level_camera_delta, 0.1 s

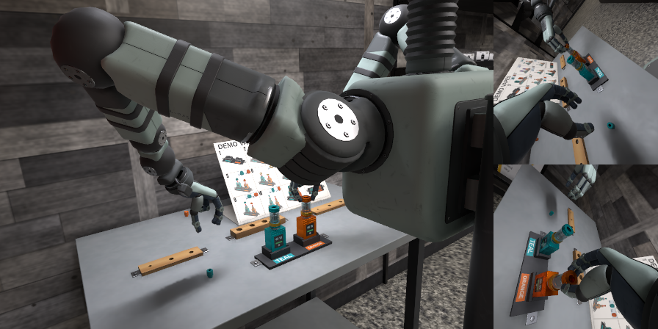R 144 308 831, 1 100 4, -99 0 12, 21, tips 12 21 104, 20 55 105, 5 55 105, -8 37 47. L -114 305 688, 1 100 -1, -70 0 -71, 39, tips 13 -13 105, 20 -65 105, 6 -65 105, -8 -34 55. Base. Camera 451, -2 24 97, 100 7 0

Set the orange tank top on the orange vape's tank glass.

R499501500500542500485t500512497i499495498m500492497r500500500 L500500500500500500501t500499500i500500500r500500499 B500500500
